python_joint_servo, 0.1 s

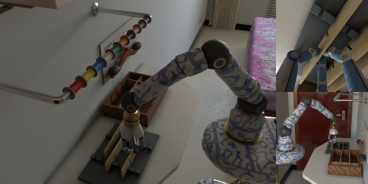R joints -29 36 -16 95 12 50 24, 532 151 64, 1 0 -100, 97 -26 1, 2, tips 0 -13 146, 7 4 146, -5 3 146. Torso joints 531. Base. Camera 413 858 873, 10 -81 -58, -99 -12 -1
arm.servo_j([-0.510, 0.627, -0.273, 1.657, 0.202, 0.880, 0.420])
arm.gripper.move(0.002)
arm.move_thumb(0.000, -0.013, 0.146)
arm.move_index(0.007, 0.004, 0.146)
arm.move_middle(-0.005, 0.003, 0.146)
torso.move(0.531)
base.move(0.000, 0.000, 0.000)

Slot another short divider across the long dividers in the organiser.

arm.gripper.move(0.030)
arm.move_thumb(0.000, 0.015, 0.128)
arm.move_index(-0.024, -0.014, 0.117)
arm.move_middle(0.024, -0.014, 0.116)
